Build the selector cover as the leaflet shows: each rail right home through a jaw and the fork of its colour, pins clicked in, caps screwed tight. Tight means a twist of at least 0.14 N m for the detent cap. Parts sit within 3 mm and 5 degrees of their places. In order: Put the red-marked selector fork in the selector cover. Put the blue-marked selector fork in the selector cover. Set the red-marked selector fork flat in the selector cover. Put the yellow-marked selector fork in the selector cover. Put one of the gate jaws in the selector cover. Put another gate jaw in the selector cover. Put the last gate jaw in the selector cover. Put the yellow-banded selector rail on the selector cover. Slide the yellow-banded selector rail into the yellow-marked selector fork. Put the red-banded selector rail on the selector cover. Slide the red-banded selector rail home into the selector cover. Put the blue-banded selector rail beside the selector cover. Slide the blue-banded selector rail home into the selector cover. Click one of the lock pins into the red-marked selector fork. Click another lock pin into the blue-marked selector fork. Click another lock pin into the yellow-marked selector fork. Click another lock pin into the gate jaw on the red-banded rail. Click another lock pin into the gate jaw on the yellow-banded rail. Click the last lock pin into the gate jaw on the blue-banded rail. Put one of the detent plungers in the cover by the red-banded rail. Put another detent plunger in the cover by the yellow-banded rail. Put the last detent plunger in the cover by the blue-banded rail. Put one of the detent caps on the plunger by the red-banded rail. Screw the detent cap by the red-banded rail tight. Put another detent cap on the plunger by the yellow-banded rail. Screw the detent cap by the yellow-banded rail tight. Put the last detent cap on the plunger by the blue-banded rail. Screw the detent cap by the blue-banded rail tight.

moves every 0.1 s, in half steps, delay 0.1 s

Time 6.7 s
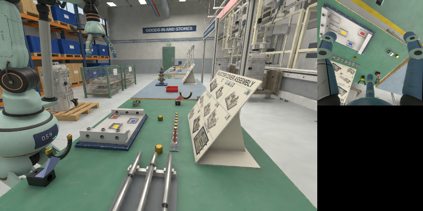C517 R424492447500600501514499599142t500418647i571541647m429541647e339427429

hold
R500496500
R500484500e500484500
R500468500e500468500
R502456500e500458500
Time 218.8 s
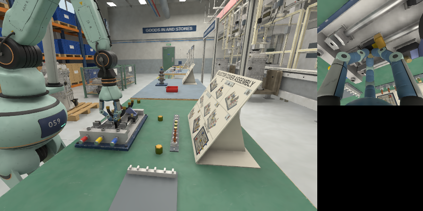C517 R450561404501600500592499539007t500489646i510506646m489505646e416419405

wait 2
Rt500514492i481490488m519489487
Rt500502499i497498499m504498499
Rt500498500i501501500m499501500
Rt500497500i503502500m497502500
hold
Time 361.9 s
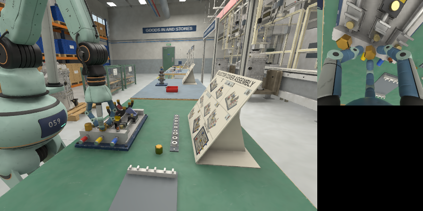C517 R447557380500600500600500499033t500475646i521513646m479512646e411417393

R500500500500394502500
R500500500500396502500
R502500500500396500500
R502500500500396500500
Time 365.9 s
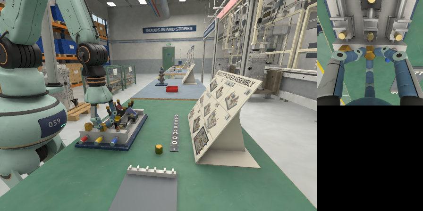C517 R447558380500600500567500425018t500483646i514510645m485507645e412417393

R500498500500610500500
R500498500500610500500
R502498500498612498500
R502498500498610498500
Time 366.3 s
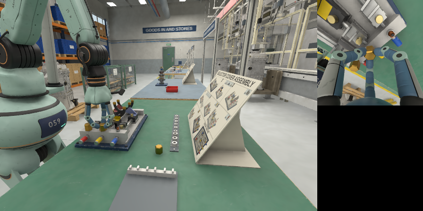C517 R447558380500600500491500400018t500483646i514509645m485508645e412417393

R502498500500610500500
R502498500500610500500i476482482
R500498500500610500500
R500498500500610500500
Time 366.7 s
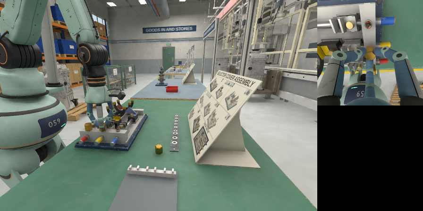C517 R447558380500600500420500440018t500483646i515509645m485508645e412417393

R502498500500606500500
R502498500498586500500
R500498500498562500500
R500498500500534500500
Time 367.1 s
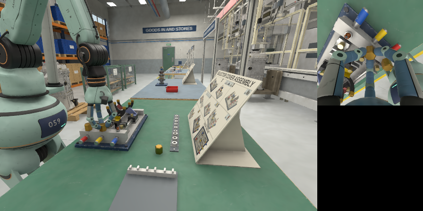C517 R447558380500600500400500506018t500483646i515509645m485508645e412417393

hold
R500498500500502500500
hold
hold
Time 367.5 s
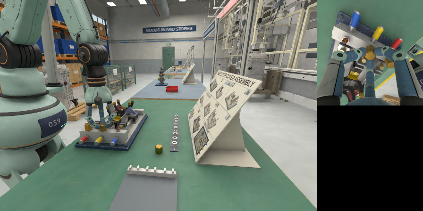C517 R447558380500600500401500516018t500483646i515509645m485508645e412417393

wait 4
R500496500
Ri476481482m528486480
hold
hold
R500496500500508500500t500512495i487490493m515493492
R500496500500512500500t500501500i499500500m501500500
R500498500500498500500t500498500i501501500m498501500
R500498500500476500500t500496499i503502499m497501499
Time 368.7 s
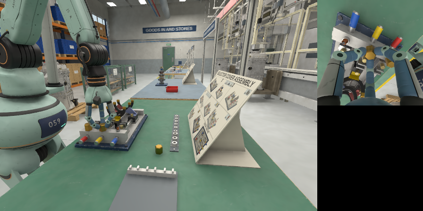C517 R447557380500600500402500520022t500482647i517510646m484509646e411417393

R500498500500442500500t500497499m497501499
R500500500500412500500m498501500
R500500500500398500500t500498501i502501501m498501501
R500500500500396500500t500498501m498501501
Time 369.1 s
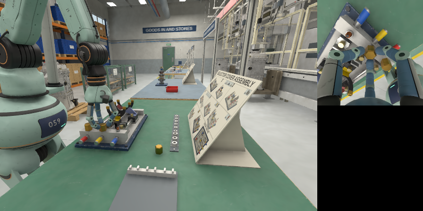C517 R447557380500600500404500471028t500478646i519511645m481510645e411417393

R500500500500396500500i502501501m498502501
R500500500500394500500t500499500
R500500500500396500500t500499500
R500500500500394502500
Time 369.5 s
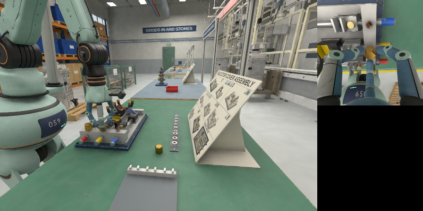C517 R447557380500600500452500412032t500476646i521512646m479512646e411417393

R500500500500394502500
R500500500500396500500
R500500500502396500500
R500500500502398500500
